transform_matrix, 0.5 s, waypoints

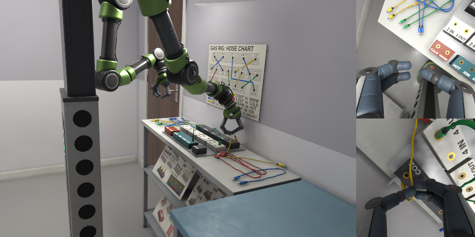R 615 2 917, 0 0 -100, -83 56 0, 0, tips 0 -8 129, 12 5 131, -12 4 130. L 356 340 1062, 0 30 -95, 46 -85 -27, 16, tips 0 17 129, 12 -16 131, -12 -16 131. Base. Camera -215 -1118 1334, 41 88 -24, 91 -42 3
right matrix: -0.561 -0.828 0.002 0.615 -0.828 0.561 -0.002 0.002 0.001 -0.003 -1.000 0.917; gripper: 0.000; thumb: 0.000 -0.008 0.129; index: 0.012 0.005 0.131; middle: -0.012 0.004 0.130
left matrix: 0.887 0.462 0.005 0.356 0.439 -0.846 0.302 0.340 0.144 -0.266 -0.953 1.062; gripper: 0.016; thumb: 0.000 0.017 0.129; index: 0.012 -0.016 0.131; middle: -0.012 -0.016 0.131
base: 0.000 0.000 0.000

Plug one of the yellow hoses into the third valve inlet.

right matrix: -0.561 -0.827 0.000 0.615 -0.827 0.561 -0.003 0.002 0.002 -0.001 -1.000 0.938; thumb: 0.000 -0.003 0.126; index: 0.012 0.000 0.129; middle: -0.012 0.001 0.128
left matrix: 0.887 0.462 0.004 0.356 0.439 -0.846 0.302 0.340 0.143 -0.266 -0.953 1.062; index: 0.012 -0.016 0.130; middle: -0.012 -0.016 0.130
